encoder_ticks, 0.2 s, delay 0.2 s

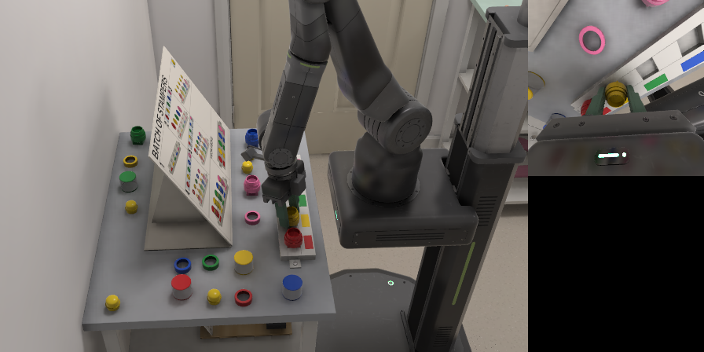R joints -23 38 127 22 23 -145, 280 63 33, -15 9 -98, -54 -84 0, 38. Torso joints 469. Base. Camera 385 1047 1013, -4 -75 -66, -100 5 0
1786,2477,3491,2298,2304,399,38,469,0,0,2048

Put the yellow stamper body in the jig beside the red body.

1787,2478,3491,2298,2304,398,51,469,0,0,2048
